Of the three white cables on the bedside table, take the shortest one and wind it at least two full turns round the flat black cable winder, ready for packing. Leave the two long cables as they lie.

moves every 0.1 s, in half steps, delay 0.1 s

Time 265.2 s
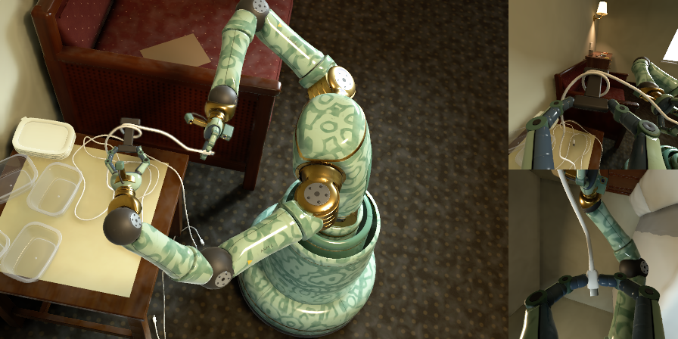C559 R500749404482482403470595488008t500490585i500509584e525747506 L463737396494501600600495506033t500519596i500476597e509780353

L501502502536500500500
L503500500528500500500
L504500502520500499500
L502500503510500500500
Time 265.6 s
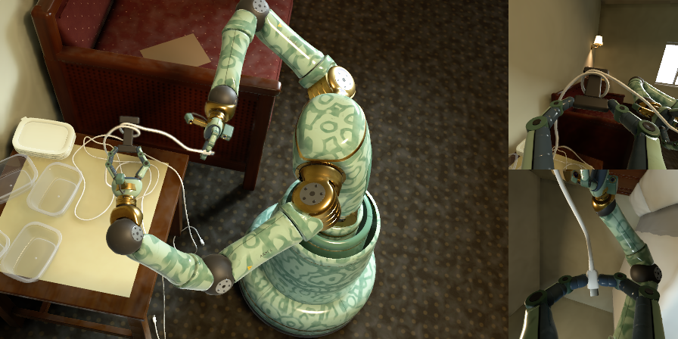C559 R500749404482482403470595488008t500490585i500509584e525747506 L463737396493482598600494506033t500519596i500476597e510789353

hold
hold
hold
hold
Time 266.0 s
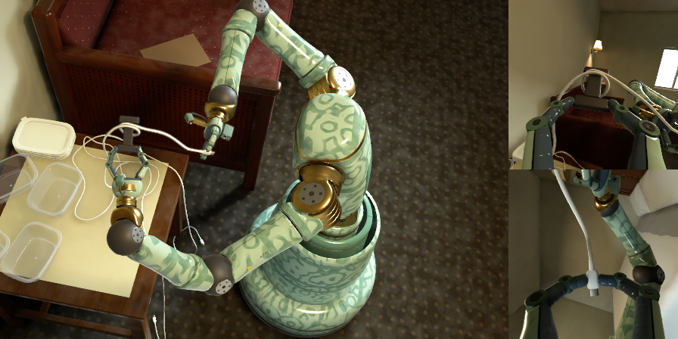C559 R500749404482482403470595488008t500490585i500509584e525747506 L463737396493482598600494506033t500519596i500476597e510790354

hold
hold
hold
hold
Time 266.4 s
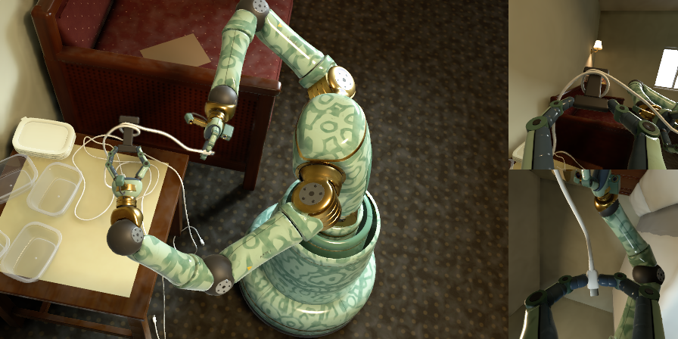C559 R500749404482482403470595488008t500490585i500509584e525747506 L463737396493482598600494506033t500519596i500476597e510789354

hold
R499518506510502513500 L506490501497506500500
R494540512520506525500e505496503 L510482500493512501500
R486560521525508539500 L522474498488510502500
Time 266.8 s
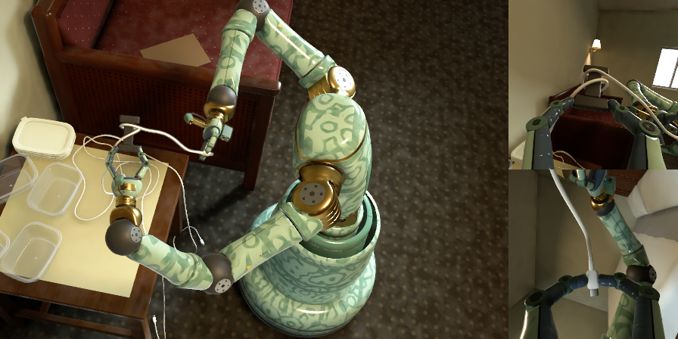C559 R499754405481488403461592496008t500490585i500509584e526746506 L463735396498484599600494501033t500519596i500476597e509787354

R476572527529510553500 L538468493486506501500
R451578534529514572500e491522505 L564470490487498500500e524486466
R426572538522516589500e483532498 L590478488490494500500e543504448
R411540532517516599500e478530489 L603494485497500500500e550522447
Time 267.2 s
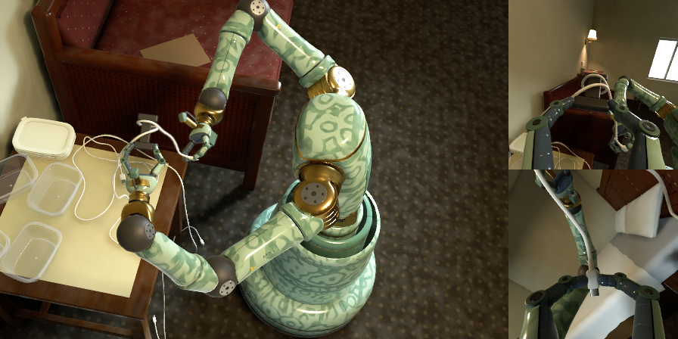C559 R485771413474495404416551520008t500490585i500509584e524750508 L479730393498494600600495502033t500519596i500476597e514784347

R405502525515518603500e477524477 L603510485503510500500
R412468511514518604500e477514467 L591522486500520500500t500482494i500528489
R420442499512516605500e478504459 L577528487491528502500t500479492i500532485e515528493
R430422486509514608500e475502446 L564530487481526505500t500481493i500530487e501518504
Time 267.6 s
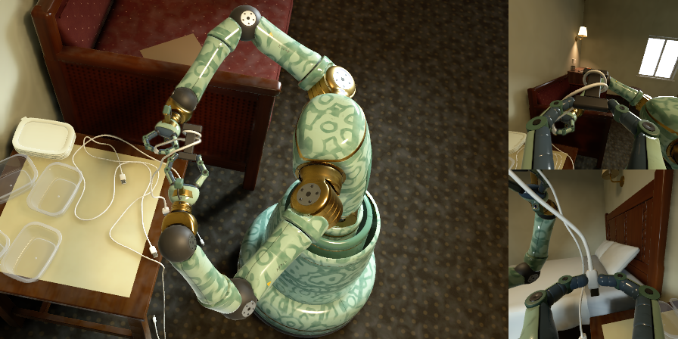C559 R468765415471484406406484531008t500490585i500509584e520753501 L496734390511496599599495489032t500520596i500476596e522791341

R442408475505512609500e472504433 L553534489472518507500t500485495i500523492
R459394464500514610500e475502423 L541540493469508506500i500524492
R474382457497516609500e478498411 L528550496469498506500
R497376454492518609500e488494410 L506560501477490506500
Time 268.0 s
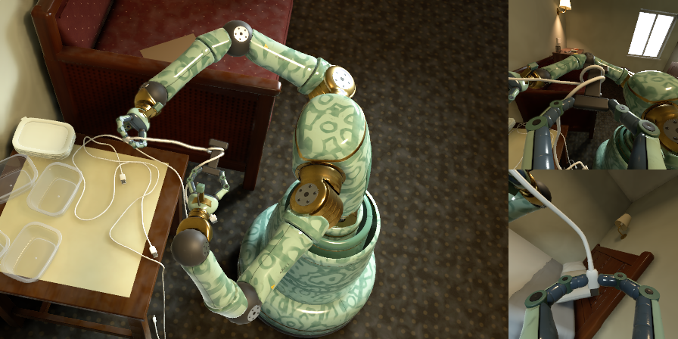C559 R458743407483465408453421539008t500490585i500509584e515753485 L505744388517518597599496484033t500520596i500476596e526792338

R522378457488520607500 L481570505481486505500
R562390469490530603500 L446574512480486503500
R598408486492538599500 L415570519475484504500
R621448517504530592500 L402546524464474503500t500483494i500526491
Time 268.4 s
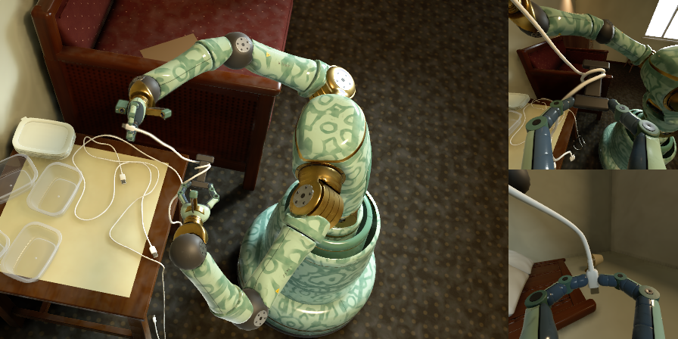C559 R473718400500452412538419545008t500490585i500509584e517747481 L490762391503537593600497498033t500520596i500476596e527796339

R624488534519520582500 L405518525458464502500t500480492i500531488
R599510534530520563500 L431498519471464502500t500477490i500534484
R566520525533522545500 L457490514490468500500t500474487i500538480
R545522518530522532500t500504498 L473488508500474500500t500475489i500536482
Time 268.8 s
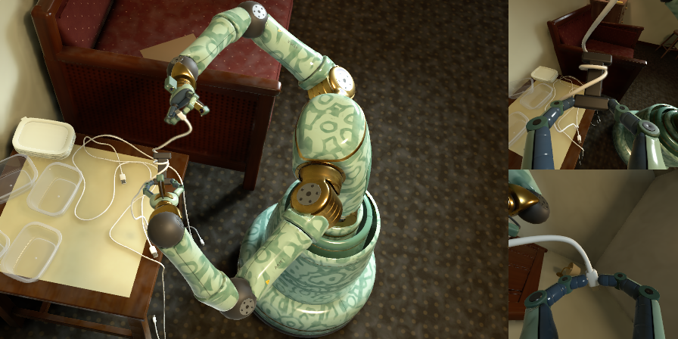C559 R492720406502473404575437520008t500490585i500509584e525740498 L476762394481552584597498523032t500519596i500477596e521788341

R534518514526518523500t500503498i500497499e530480532 L482488506503480500500t500483494i500526491
R520510509514512512500e515492516 L491492505501488502500t500485495i500524492
R508502504505504503500e504500505
hold
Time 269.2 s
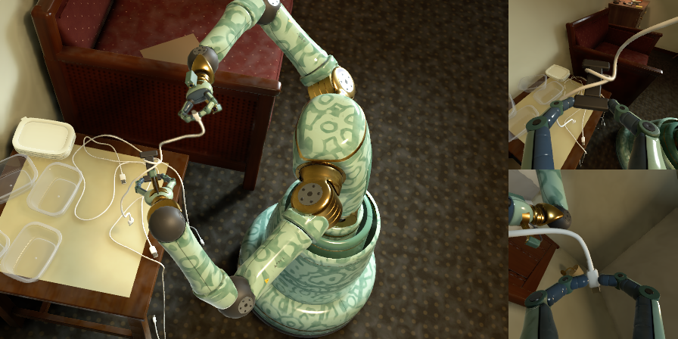C559 R495723408497482402581442508008t500490584i500509584e530738503 L473761395475551582595499530033t500520596i500476596e520788341

hold
hold
hold
hold
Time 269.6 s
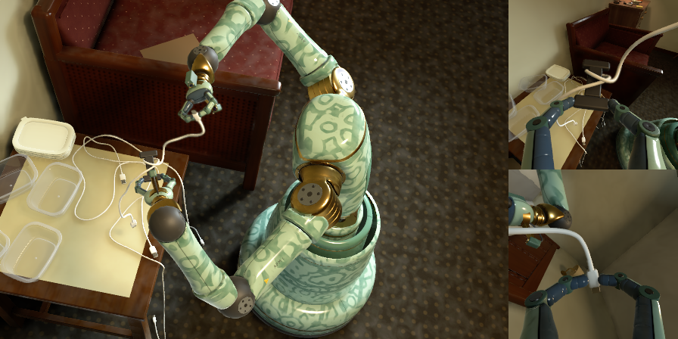C559 R495723408497482402581442508008t500490584i500509585e530737503 L474761395475551582595499530033t500520596i500476596e520788341

hold
hold
hold
hold
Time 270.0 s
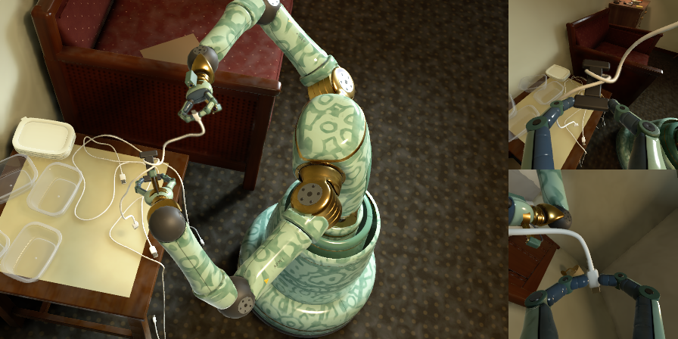C559 R495723408497482402581442508008t500490584i500509585e530737503 L474761395475551582595499530033t500520596i500476596e520788341

hold
hold
hold
Rt500502499i500496497
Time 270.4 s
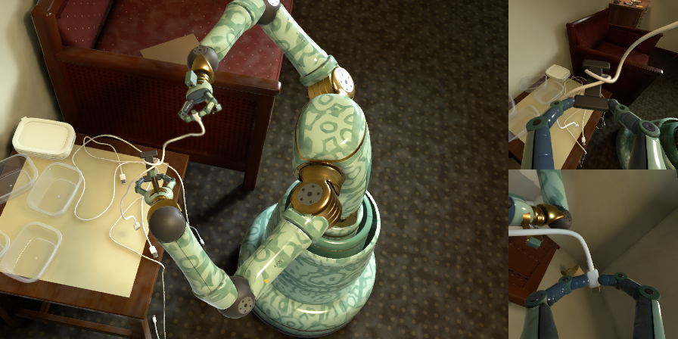C559 R495723408497482402581442508008t500490584i500509585e530737503 L474761395475551582595499530033t500520596i500476596e520788341

hold
hold
hold
hold
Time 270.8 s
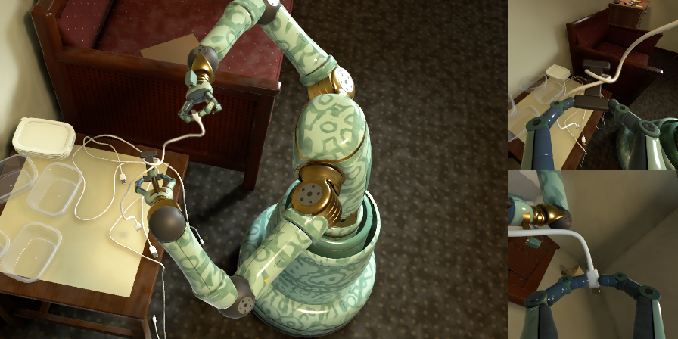C559 R495723408497482402581442508008t500490584i500509584e530737503 L474761395475551582595499530033t500520596i500476596e520788341

hold
hold
hold
hold
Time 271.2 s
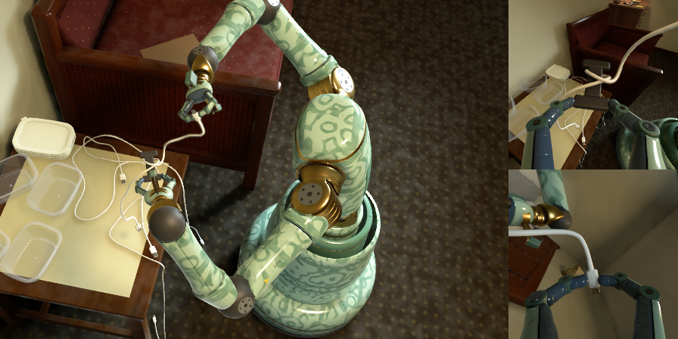C559 R495723408497482402581442508008t500490584i500509584e530737503 L474761395475551582595499530033t500520596i500476596e520788341

hold
hold
hold
hold
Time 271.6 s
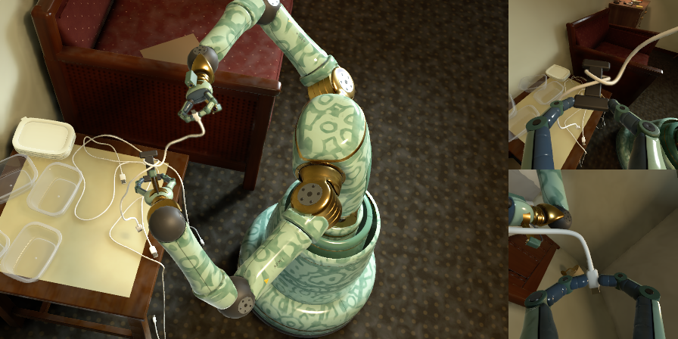C559 R495723408497482402581442508008t500490584i500509584e530737503 L474761395475551582595499530033t500520596i500476596e520788341

hold
hold
hold
hold
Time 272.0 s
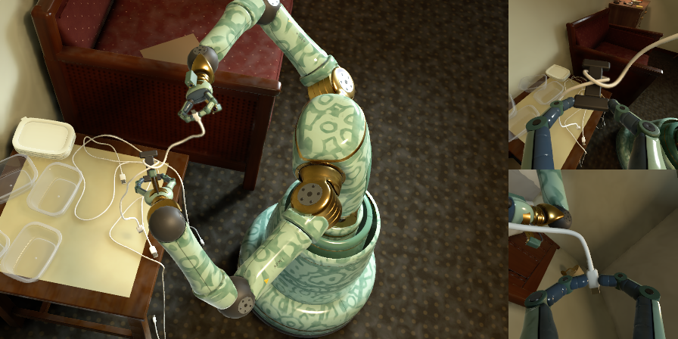C559 R495723408497482402581442508008t500490584i500509584e530737503 L474761395475551582595499530033t500520596i500476596e520788341

hold
hold
hold
hold
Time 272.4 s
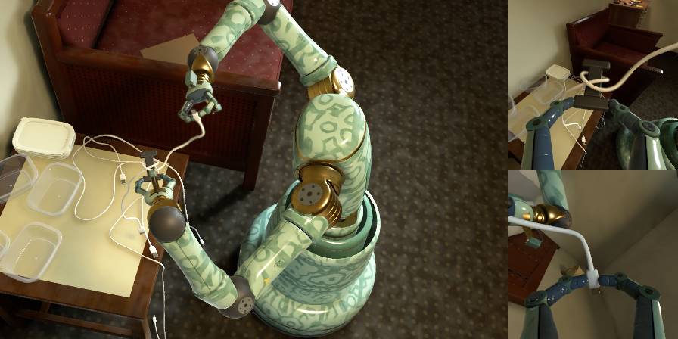C559 R495723408497482402581442508008t500490584i500509584e530737503 L474761395475551582595499530033t500520596i500476596e520788341

hold
hold
hold
hold
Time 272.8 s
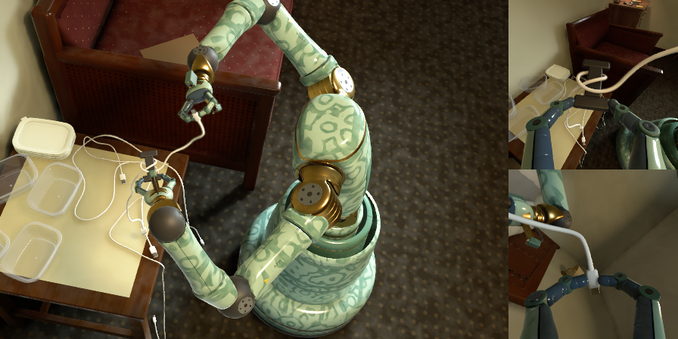C559 R495723408497482402581442508008t500490584i500509584e530737503 L474761395475551582595499530033t500520596i500477596e520788341

hold
hold
hold
hold
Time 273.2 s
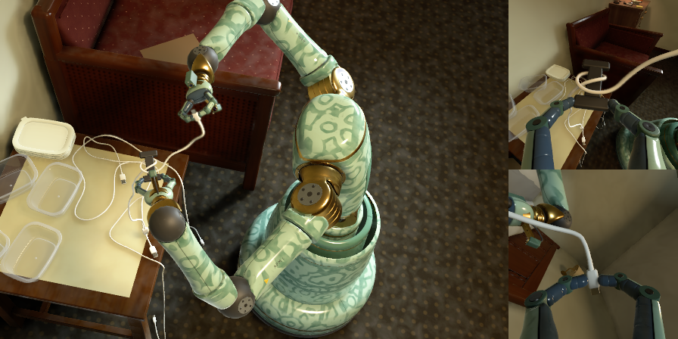C559 R495723408497482402581442508008t500490584i500509584e530737503 L474761395475551582595499530033t500520596i500477596e520788341

hold
hold
hold
hold
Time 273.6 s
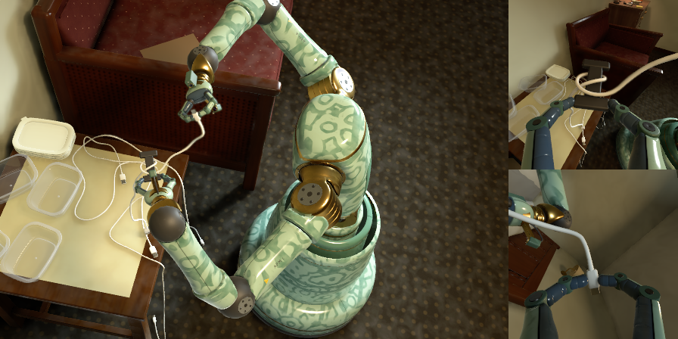C559 R495723408497482402581442508008t500490584i500509584e530737503 L474761395475551582595499530033t500520596i500477596e520788341

hold
hold
hold
hold
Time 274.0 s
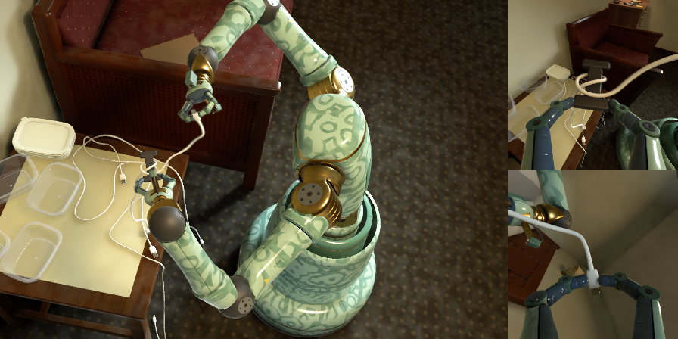C559 R495723408497482402581442508008t500490584i500509584e530737503 L474761395475551582595499530033t500520596i500477596e520788341

hold
hold
hold
hold
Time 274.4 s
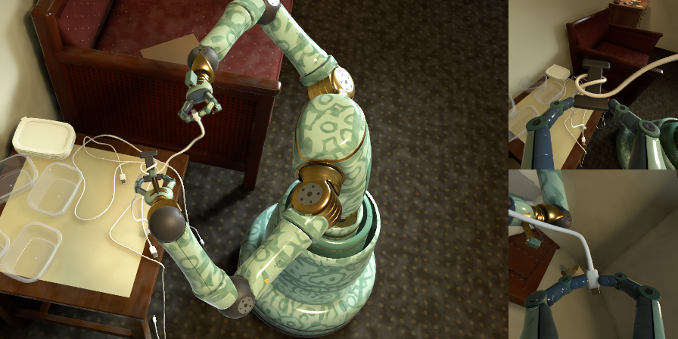C559 R495723408497482402581442508008t500490584i500509584e530737503 L474761395475551582595499530033t500520596i500477596e520788341

hold
hold
hold
hold
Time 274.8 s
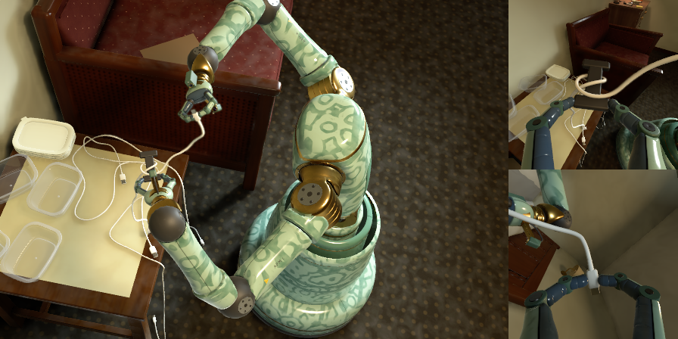C559 R495723408497482402581442508008t500490584i500509584e530737503 L474761395475551582595499530033t500520596i500477596e520788341

hold
hold
hold
hold
R516510500505504483500 L492492503506494501500
